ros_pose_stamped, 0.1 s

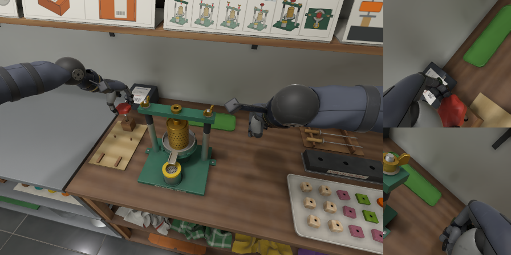R 499 -124 172, 0 0 -100, 100 0 0, 0, tips 21 44 80, 18 48 125, 6 43 75, -10 40 66, -22 39 60. L 627 327 122, 0 0 -100, -90 43 0, 44, tips 15 -16 124, 24 -76 125, 7 -73 125, -10 -43 56, -22 -41 51. Base. Camera 129 9 573, 68 8 -73, 11 -99 0
right_pose: {position: {x: 0.4986, y: -0.1245, z: 0.1716}, orientation: {x: -0.707, y: -0.707, z: 0.000, w: 0.000}}
right_gripper: {position: 0.0000}
right_thumb: {thumb_x: 0.0212, thumb_y: 0.0444, thumb_z: 0.0801}
right_index: {index_x: 0.0175, index_y: 0.0477, index_z: 0.1245}
right_middle: {middle_x: 0.0057, middle_y: 0.0434, middle_z: 0.0745}
right_ring: {ring_x: -0.0101, ring_y: 0.0402, ring_z: 0.0660}
right_little: {little_x: -0.0219, little_y: 0.0387, little_z: 0.0601}
left_pose: {position: {x: 0.6270, y: 0.3271, z: 0.1218}, orientation: {x: 0.533, y: -0.846, z: 0.000, w: 0.001}}
left_gripper: {position: 0.0438}
left_thumb: {thumb_x: 0.0146, thumb_y: -0.0156, thumb_z: 0.1241}
left_index: {index_x: 0.0244, index_y: -0.0756, index_z: 0.1252}
left_middle: {middle_x: 0.0067, middle_y: -0.0733, middle_z: 0.1252}
left_ring: {ring_x: -0.0101, ring_y: -0.0433, ring_z: 0.0557}
left_little: {little_x: -0.0218, little_y: -0.0413, little_z: 0.0511}
base: {forward: 0.0000, left: 0.0000, turn_left: 0.000}

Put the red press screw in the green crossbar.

right_pose: {position: {x: 0.4987, y: -0.1246, z: 0.1716}, orientation: {x: -0.708, y: -0.707, z: 0.000, w: 0.000}}
right_gripper: {position: 0.0003}
right_thumb: {thumb_x: 0.0212, thumb_y: 0.0443, thumb_z: 0.0804}
right_index: {index_x: 0.0175, index_y: 0.0478, index_z: 0.1248}
right_ring: {ring_x: -0.0100, ring_y: 0.0401, ring_z: 0.0666}
right_little: {little_x: -0.0215, little_y: 0.0390, little_z: 0.0605}
left_pose: {position: {x: 0.6211, y: 0.3129, z: 0.1520}, orientation: {x: 0.533, y: -0.846, z: 0.000, w: 0.002}}
left_gripper: {position: 0.0289}
left_thumb: {thumb_x: 0.0166, thumb_y: -0.0361, thumb_z: 0.1202}
left_index: {index_x: 0.0228, index_y: -0.0638, index_z: 0.1232}
left_middle: {middle_x: 0.0066, middle_y: -0.0641, middle_z: 0.1228}
left_ring: {ring_x: -0.0102, ring_y: -0.0436, ring_z: 0.0555}
left_little: {little_x: -0.0212, little_y: -0.0409, little_z: 0.0515}
